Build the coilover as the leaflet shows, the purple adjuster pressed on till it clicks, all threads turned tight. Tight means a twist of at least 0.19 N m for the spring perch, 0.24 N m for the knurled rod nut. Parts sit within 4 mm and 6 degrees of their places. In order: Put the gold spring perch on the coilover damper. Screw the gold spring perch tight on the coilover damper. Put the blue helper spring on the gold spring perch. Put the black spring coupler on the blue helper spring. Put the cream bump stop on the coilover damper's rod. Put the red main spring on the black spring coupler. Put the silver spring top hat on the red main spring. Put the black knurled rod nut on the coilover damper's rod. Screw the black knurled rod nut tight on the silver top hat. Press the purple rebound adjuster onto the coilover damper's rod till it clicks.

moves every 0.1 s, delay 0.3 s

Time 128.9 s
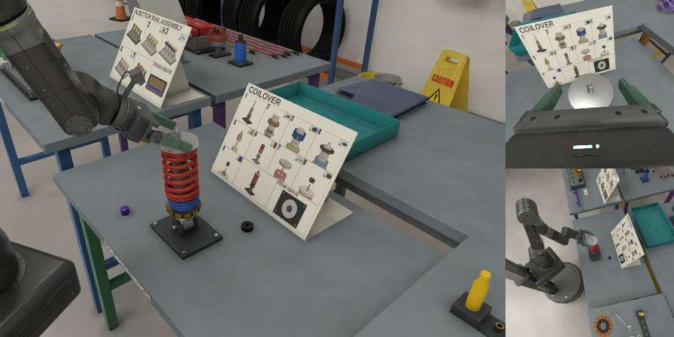C532 R461608461576555535542500409109e406494408

R521503510495498510500
R519508507495499508500
R518509506496500508500
R518509506496500508500
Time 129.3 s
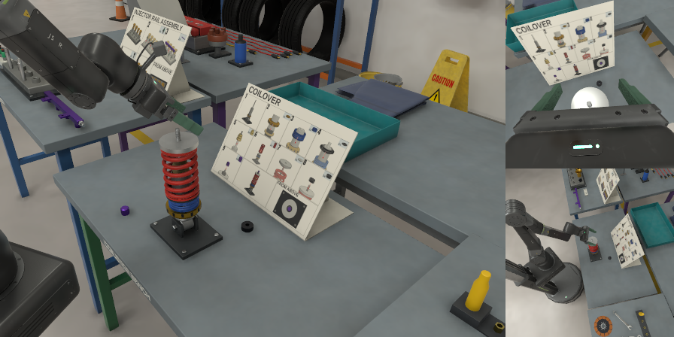C532 R468602463566569532543500410109e397490399

R518510505495500508500
R518512505495500508500
R517514505495499508500
R517514505495499509500
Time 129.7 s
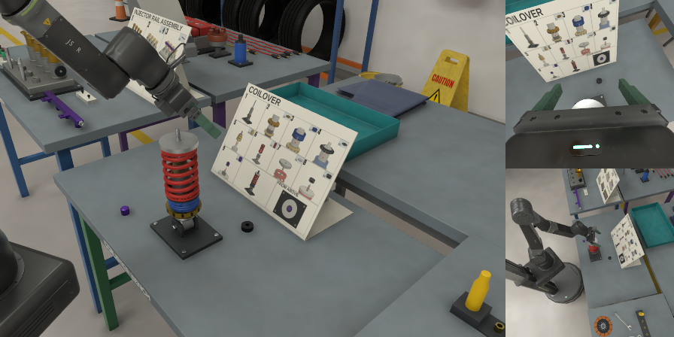C532 R477606466556578528544500410109e402492406

R517514505495500509500
R520525504494499511500
R525540504492499515500
R524551502491499516500
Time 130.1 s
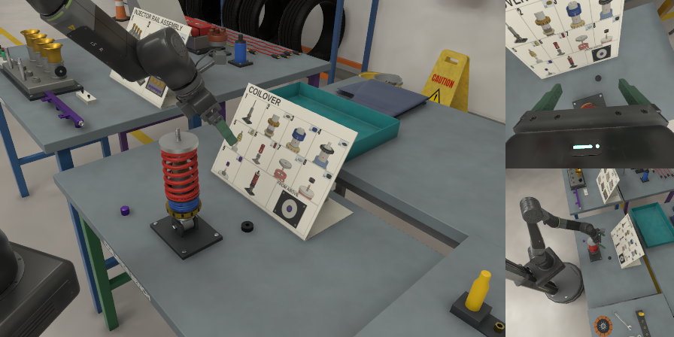C532 R484611469546586523545500411109e407496414

R519555500492499515500
R513555496493499513500
R510556494494499511500
R506557493495499510500
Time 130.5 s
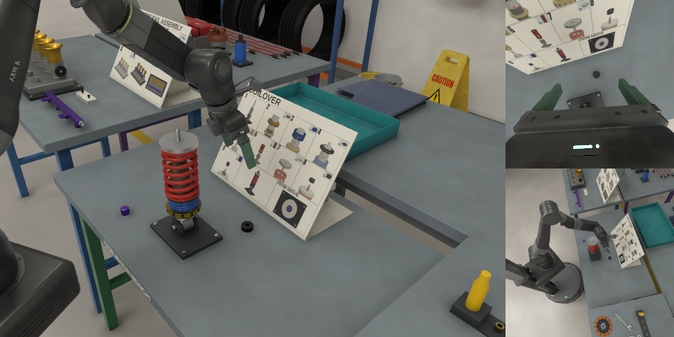C532 R495631471524596512547499412109e423507426

R503557492495499509500
R501549492496499507500
R500536493498500505500
R499520496499500503500
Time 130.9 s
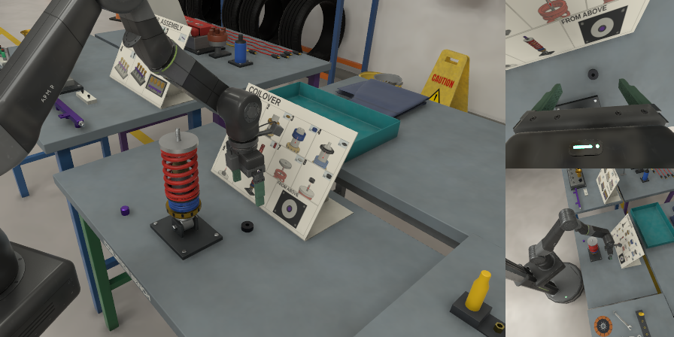C532 R500656468507600504548500412109e440525437

hold
hold
hold
R499499499
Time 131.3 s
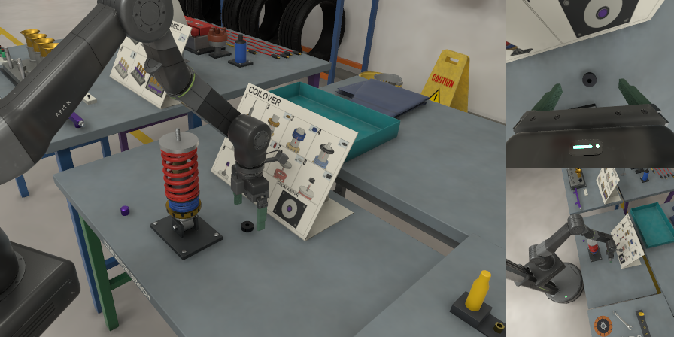C532 R500670466499600500549500413109e448538441

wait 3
R497511499500500499460
R496522499500500499460
R497523500500500500460
R499516500
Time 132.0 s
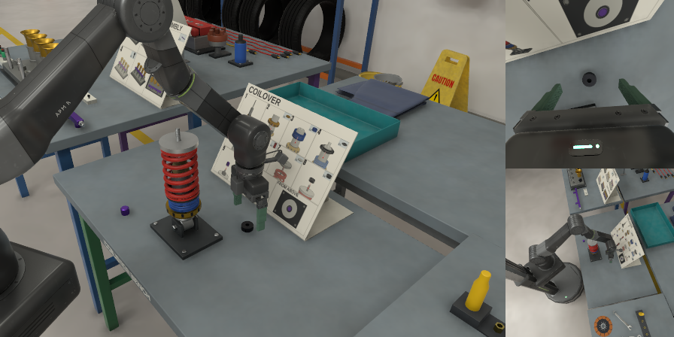C532 R500670466500600500549500413109e448538441

R499509499
R499502500500500500465
hold
hold
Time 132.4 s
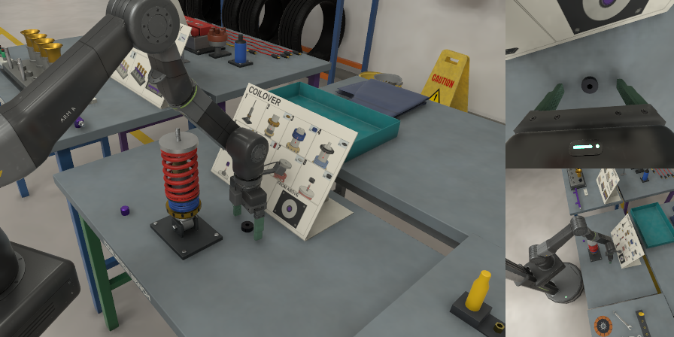C532 R499679466500600500549500413091e451544444

R499499499
hold
hold
hold
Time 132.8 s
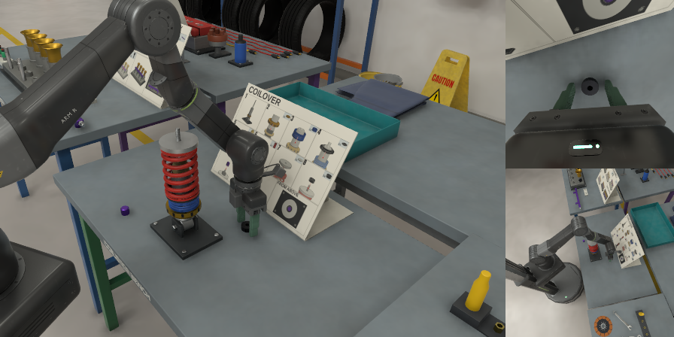C532 R499680466500600500549500413056e451545444

R499499500500500500460
R499499500500500500460
R499499500500500500460
hold
R499499499
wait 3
R499499500500500499460
R499499500500500499469
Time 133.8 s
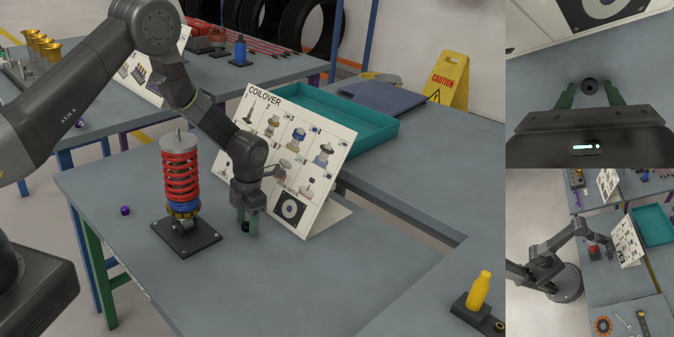C532 R499680466500600500549500413056e451545444

hold
hold
hold
hold
hold
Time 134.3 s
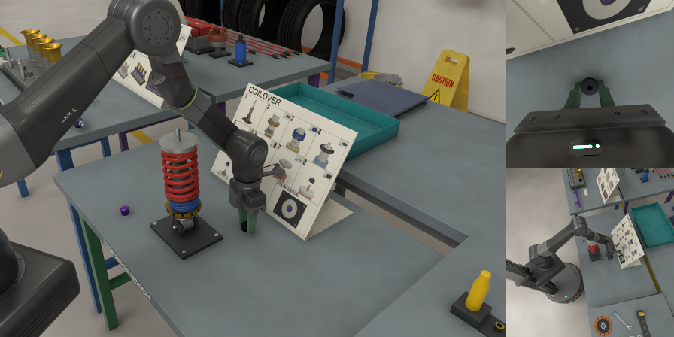C532 R499680466500600500549500413030e451545444

hold
R499476499
R498453499
R496442497
R494444496
R490444493
R487443491
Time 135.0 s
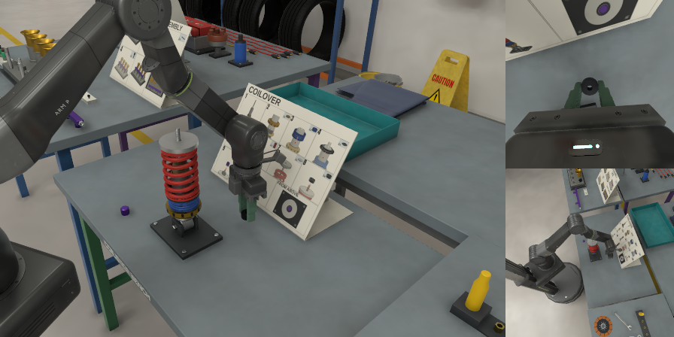C532 R499670466501600500549500413030e448537442

R483443488
R480444486500499501500
R478444486
R476445486500499500500
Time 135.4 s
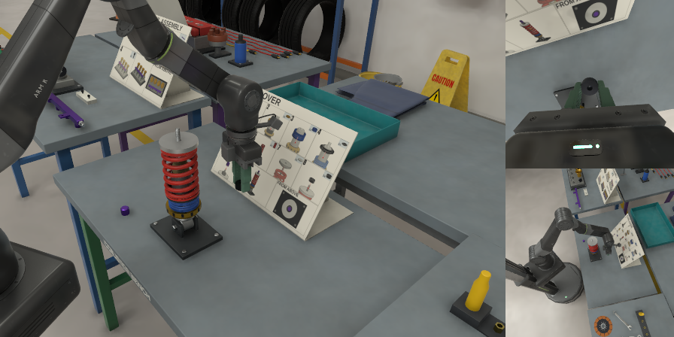C532 R495645463501600500549500413030e437520433

R470448487500497500500
R464452490499495501500
R456459494499493501500
R452468498500491500500
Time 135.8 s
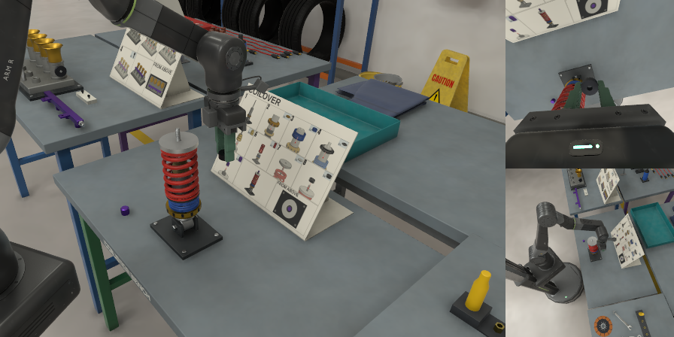C532 R484618457501600501550500414030e423504421

R457480501500491500500
R467490502500493501500
R482496502500496501500
R494499501
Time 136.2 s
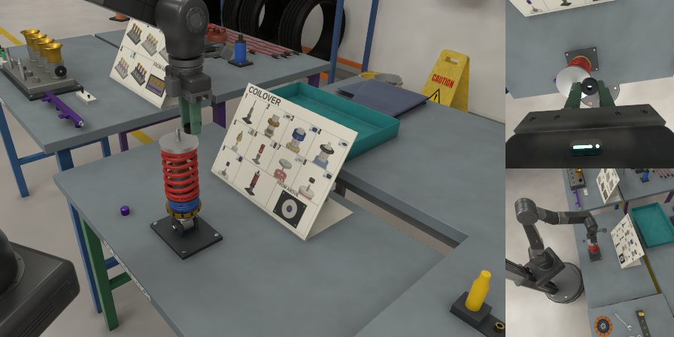C532 R466602455501600500560500420030e405494409

hold
hold
hold
R499499499
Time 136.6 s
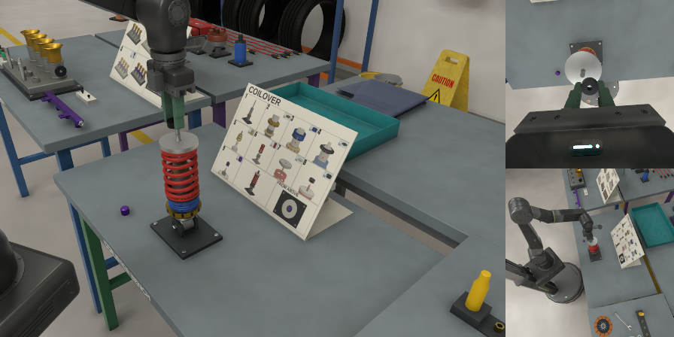C532 R459601455500600500564500423030e399492405

R499502504
R500508514
R500512516
R499510508
R499510501
R499512499
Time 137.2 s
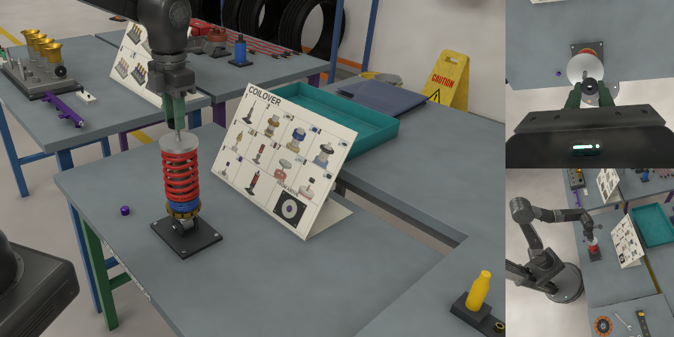C532 R459602458500600500564500423030e401492408

R500513499
R499510499
R499506499
R499502499
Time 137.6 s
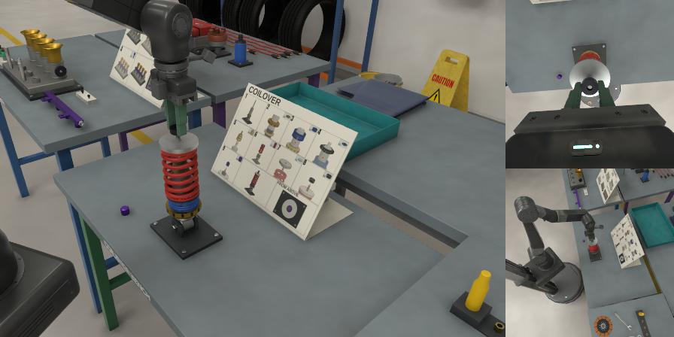C532 R459608460500600500564500423030e403494412

hold
hold
R499501499500524500500
R499501500500549500500
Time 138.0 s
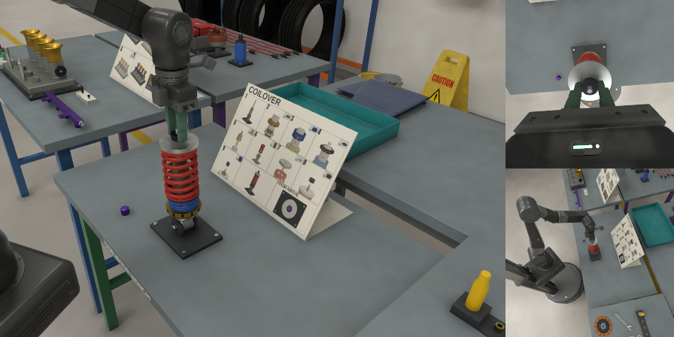C532 R459611460500600500564500423030e404495413

R499501500500558500500
R499501500500559500500
R499501500500560500500
R499501500500560500500
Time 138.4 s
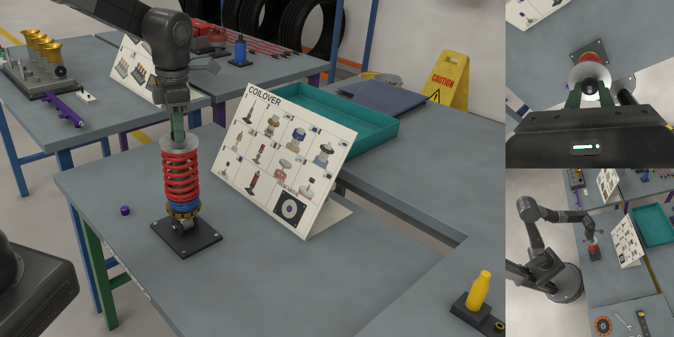C532 R459611460500600500522500402030e404495413

R499501500500559500500
R499501500500559500500
R499501500500560500500
R499501500500560500500
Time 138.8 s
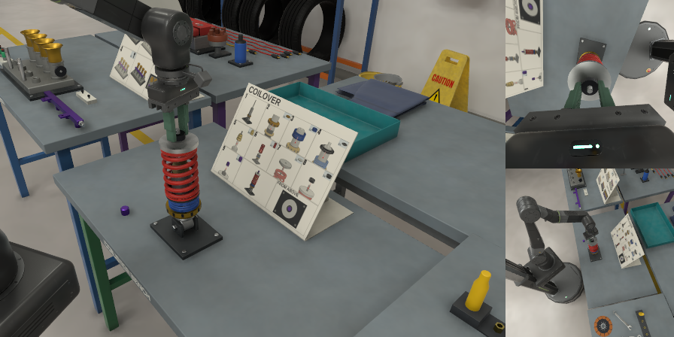C532 R459611461500600500437500422030e404495413

R499501500501559500500
R499500500501559500500
R500500499500559500500
R499500499500559500500
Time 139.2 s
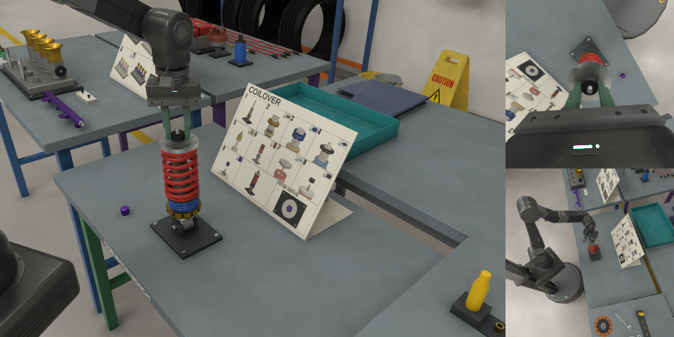C532 R459611461500600500400500500030e404495413

R499500499500559500500
R499500499500559501500
R499500499501559500500
R499500499500559500500
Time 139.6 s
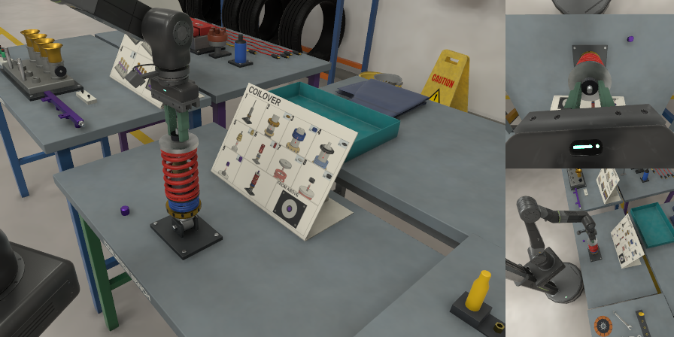C532 R460611461501600500438500578030e404495413

R499500499500559500500
R499500499501559500500
R499500499501558500500
R499500499500558500500
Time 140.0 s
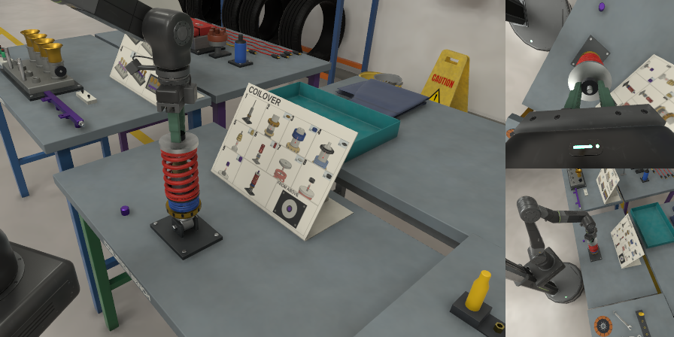C532 R460611460500600500523500597030e404495413

R499500499500559500500
R499499499500559500500
R499499499500559500500
R499499499500555500500
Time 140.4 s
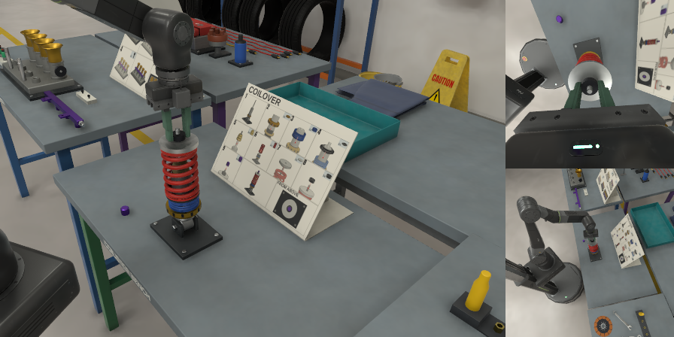C532 R460611460500600500585500553030e404495413

R499499499500534500500
hold
hold
hold
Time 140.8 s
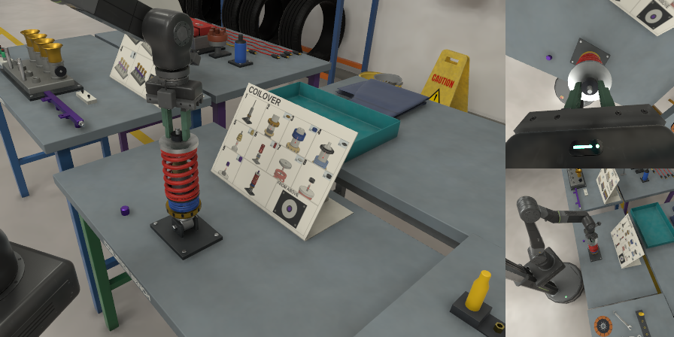C532 R459611460500600500593500463030e404495413

R499499499500500500514
R499499499500500500513
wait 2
R499500500500487500500
R500500500500463500500
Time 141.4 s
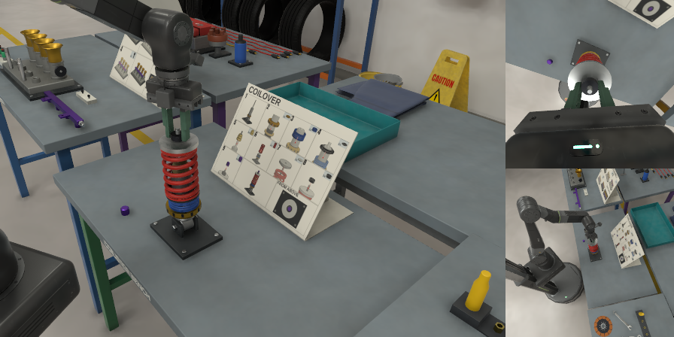C532 R459611460500600500592500460038e404495413

R500499499500447500500
R500499499500442500500
R499499499500441500500
R499500500500441500500
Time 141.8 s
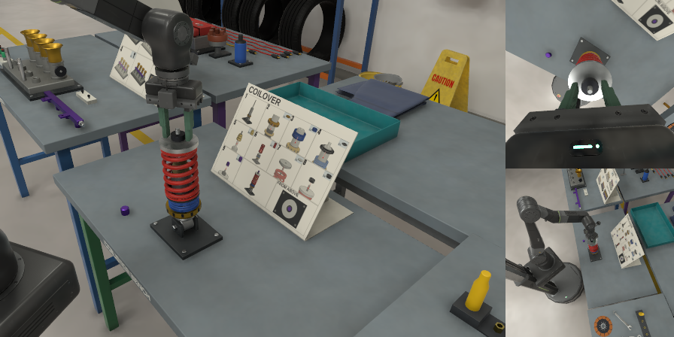C532 R459611460500600500599500485043e404495413

R499500500500441500500
R500500500500441500500
R500499500500442500500
R499499500500442500500
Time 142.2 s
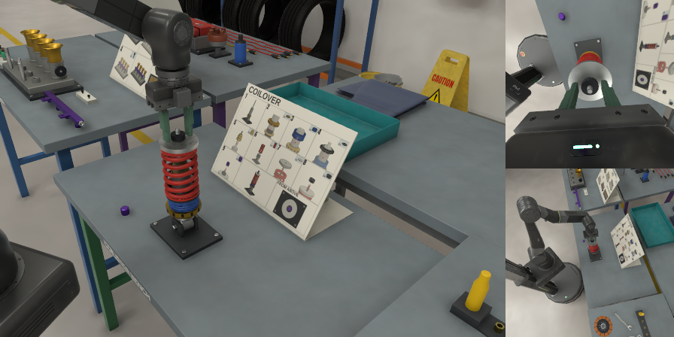C532 R460611460500600500581500559043e404495413

R499499499500441500500
R499499499500441500500
R499499500500441500500
R499500500500441500500
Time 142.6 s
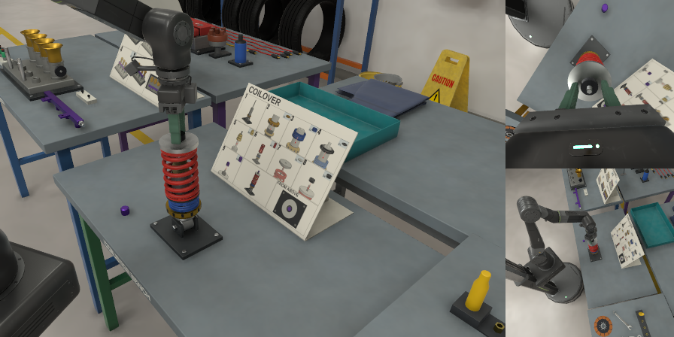C532 R460611461500600500494500600043e404495413

R499500500500441500500
R499499499500441500500
R499499499500442500500
R499500499500442500500
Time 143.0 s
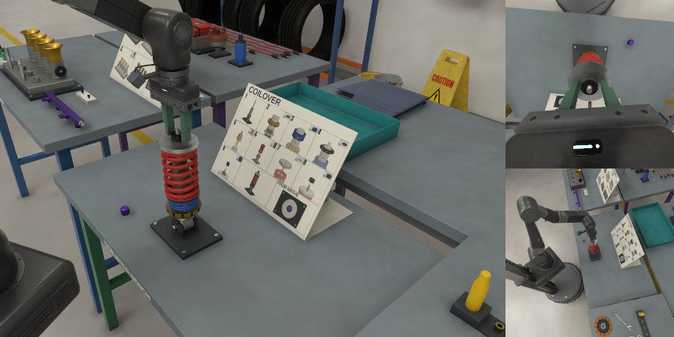C532 R460611461500600500418500557043e404495413

R499500499500441499500
R499499499500441499500
R498499499500441500500
R499499499500441500500
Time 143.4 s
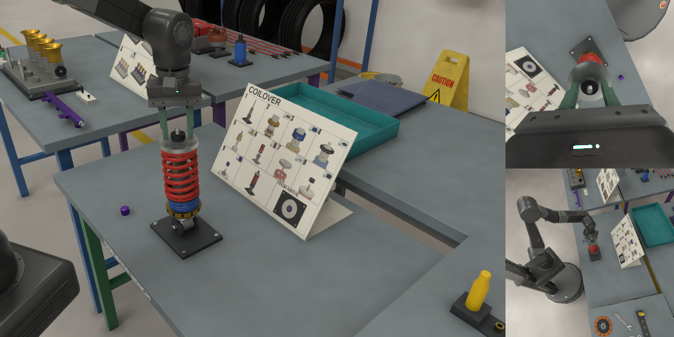C532 R459611461500600500404500472043e404495413

R499499499500441500500
R499499499500441500500
R499500499500442500500
R500500499500442500500
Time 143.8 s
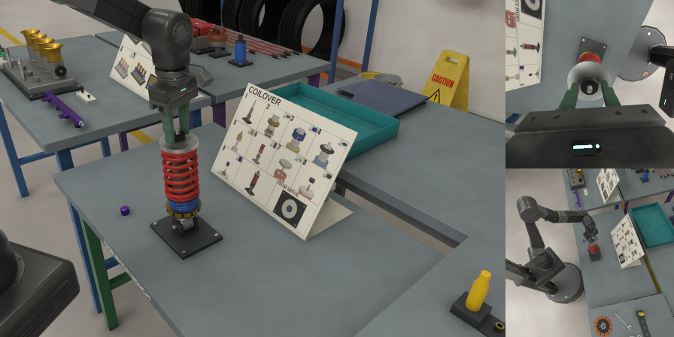C532 R459611460500600500463500407043e404495413

R500499499500455500500
R499499499501478500500
hold
hold
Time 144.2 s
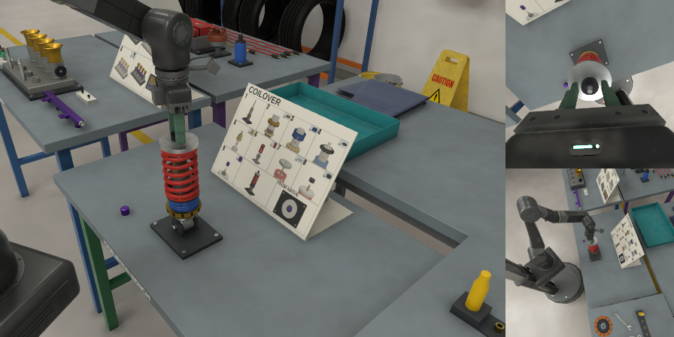C532 R459611460500600500539500408043e404495413

hold
R500499500500500500472
hold
R499500499
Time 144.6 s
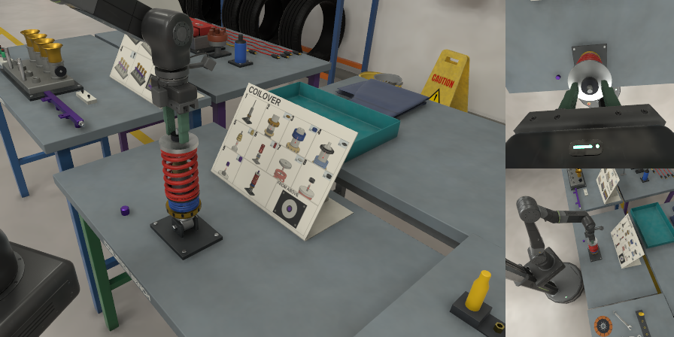C532 R459611460500600500565500424043e404495413

hold
hold
hold
R499499500500514500500
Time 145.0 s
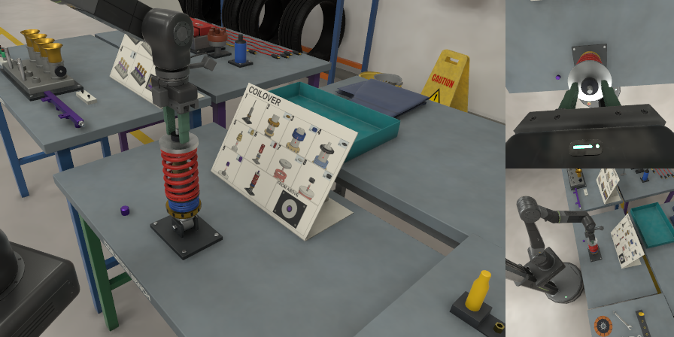C532 R459611460500600500565500424043e404495413

R499499500500538500500
R499499500500553500500
R499499500500558500500
R499499500500559500500
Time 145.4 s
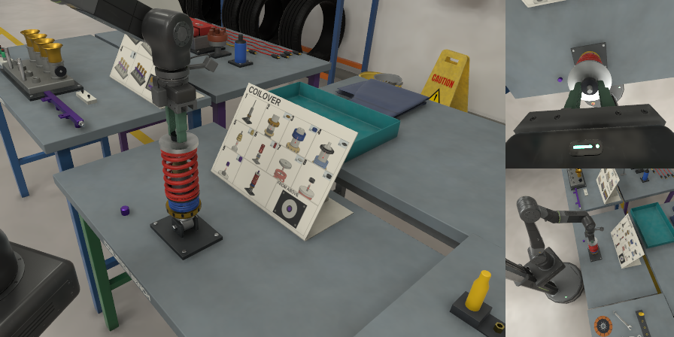C532 R459611460500600500552500414030e404495413

R499499500500559500500
R500499500500559500500
R500499500500559500500
R500499499500559500500
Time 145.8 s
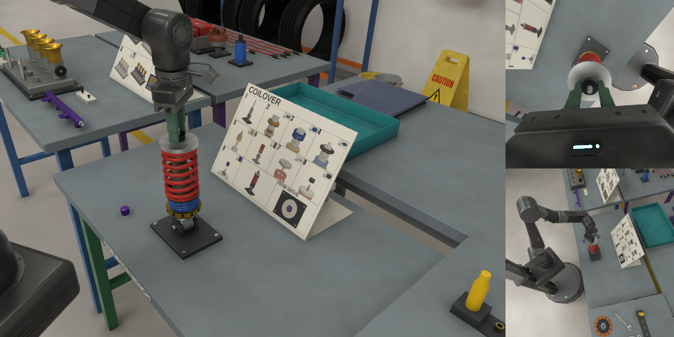C532 R459611460500600500467500406030e404495413

R500499499500558500500
R499499499500558500500
R499499499500559500500
R499499499500559501500
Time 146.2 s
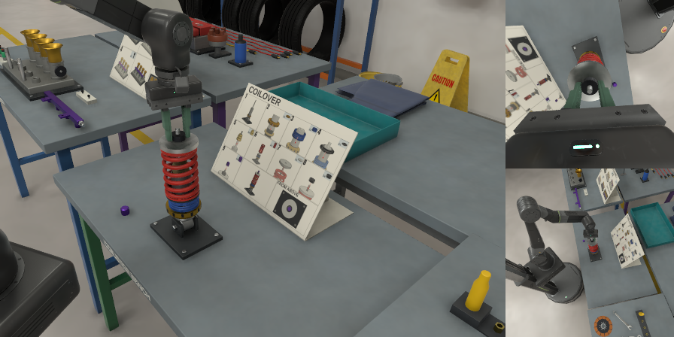C532 R459611461500600500406500467030e404495413

R499499499500559501500
R499499499500559500500
R499499499500559500500
R499499499501559500500
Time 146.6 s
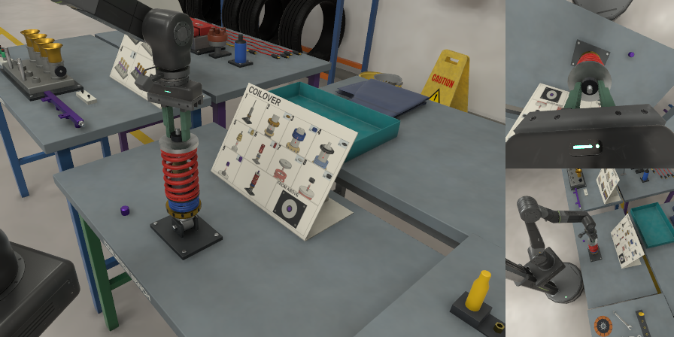C532 R460611461500600500415500553030e404495413

R499499499501559500500
R499499499500559500500
R499499499500559500500
R498499499501559500500
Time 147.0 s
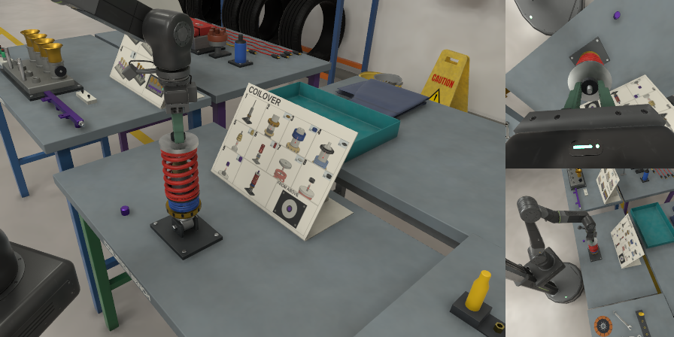C532 R460611460500600500489500599030e404495413

R498499499501559500500
R498499499500559500500
R499499499500559500500
R499499499500558500500
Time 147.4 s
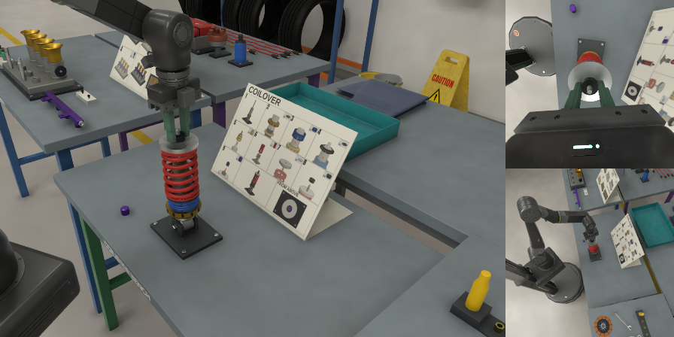C532 R460611460500600500571500571030e404495413

R499499499500558500500
R499499499501546500500
R499499499500522500500
hold
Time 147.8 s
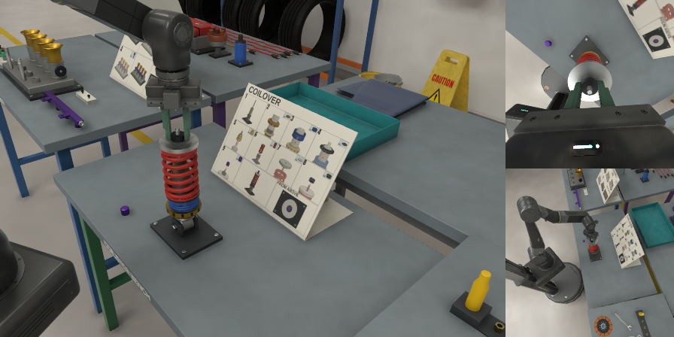C532 R459611460500600500599500489030e404495413

hold
R499499499500500500514
R499499499500500500513
hold
hold
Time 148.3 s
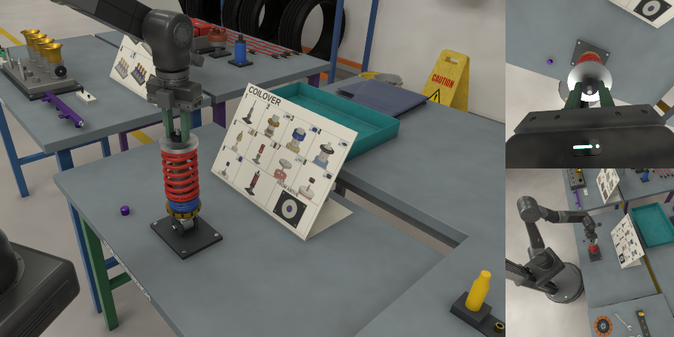C532 R459611460500600500591500460030e404495413

R499499500500496500500
R499500500500475500500
R500500499500453500500
R500499499500443500500
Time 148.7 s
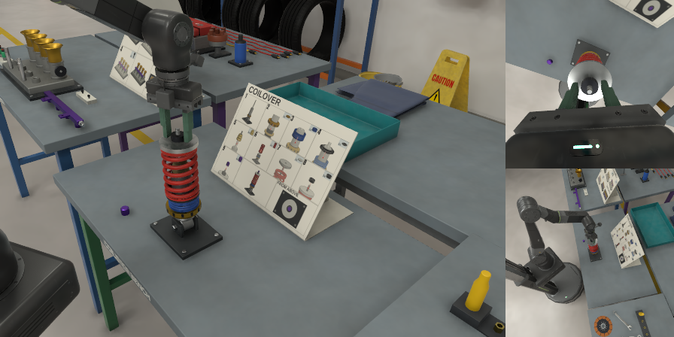C532 R459611460500600500591500460043e404495413

R500499499500441500500
R499499500500441500500
R499500500500442500500
R499500500501442500500
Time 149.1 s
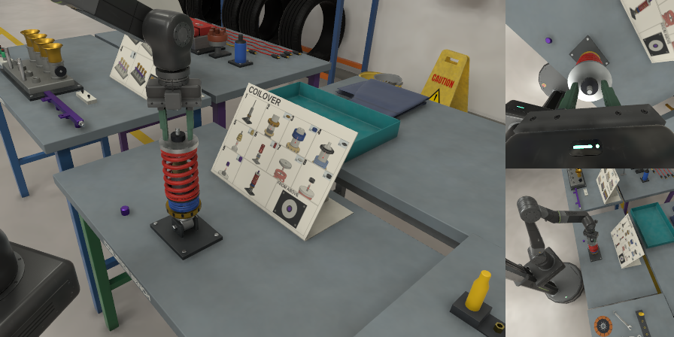C532 R460611460500600500598500518043e404495413

R500499499500441500500
R500499499500441500500
R499500500500441500500
R499500500500441500500
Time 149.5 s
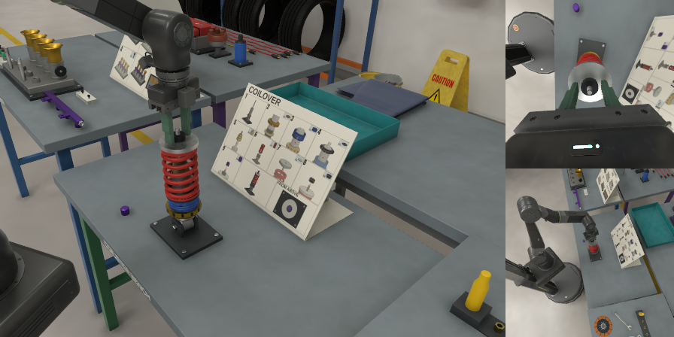C532 R459611460500600500548500588043e404495413

R499499500500441500500
R499499500500441500500
R499499499500441500500
R499499499500442500500
